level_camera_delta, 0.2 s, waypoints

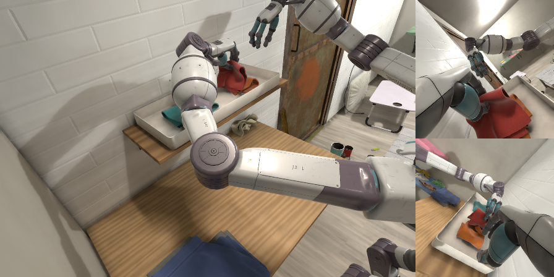R 211 328 1094, -23 97 -4, -75 -20 -63, 42, tips 21 27 153, 30 89 155, 5 90 155. L 63 372 982, 27 85 44, -62 51 -60, 3, tips 21 -51 150, 29 -75 154, 6 -74 154. Base. Camera 844, -7 61 79, 99 11 0

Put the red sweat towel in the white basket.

R500500500500500500501t500500500i500500500m500499500 L494505494500500499497t504476489i500522491m501510495 B500500500
